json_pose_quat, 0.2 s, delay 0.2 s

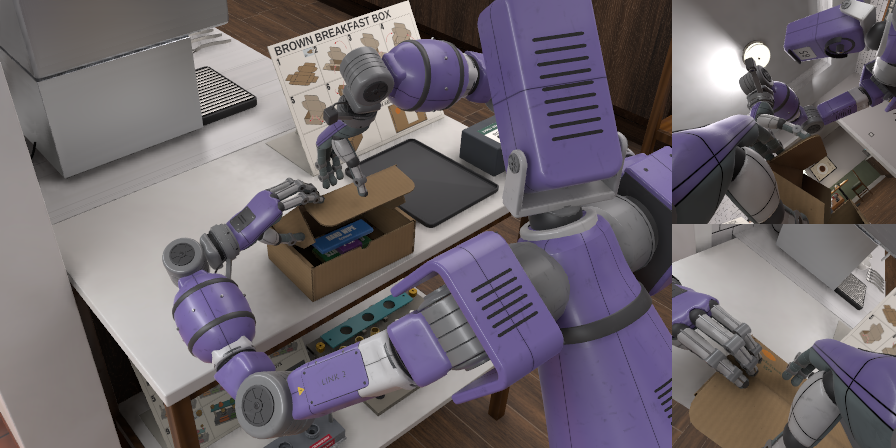R 490 74 1058, -30 -2 -95, 95 5 -30, 83, tips 15 -2 125, 21 96 126, 4 96 126, -13 96 122. L 498 152 1016, -2 -91 -41, 12 40 -91, 68, tips 16 -7 125, 21 -90 125, 4 -89 126, -13 -83 121. Base. Camera -370 709 1783, 65 -46 -60, -59 -81 -2
{"right": {"position": [0.490, 0.074, 1.058], "rotation": [0.103, -0.679, -0.718, 0.114], "gripper": 0.083, "thumb": [0.015, -0.002, 0.125], "index": [0.021, 0.096, 0.126], "middle": [0.004, 0.096, 0.126], "ring": [-0.013, 0.096, 0.122]}, "left": {"position": [0.498, 0.152, 1.016], "rotation": [0.025, 0.056, 0.837, -0.544], "gripper": 0.068, "thumb": [0.016, -0.007, 0.125], "index": [0.021, -0.090, 0.125], "middle": [0.004, -0.089, 0.126], "ring": [-0.013, -0.083, 0.121]}, "base": [0.000, 0.000, 0.000]}

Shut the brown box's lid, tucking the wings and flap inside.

{"right": {"position": [0.491, 0.088, 1.041], "rotation": [0.104, -0.680, -0.718, 0.110], "gripper": 0.082, "thumb": [0.015, -0.001, 0.125]}, "left": {"position": [0.530, 0.183, 1.019], "rotation": [0.025, 0.010, 0.871, -0.490], "gripper": 0.075, "thumb": [0.015, -0.001, 0.125], "index": [0.021, -0.091, 0.125], "middle": [0.005, -0.091, 0.126], "ring": [-0.013, -0.091, 0.121]}}
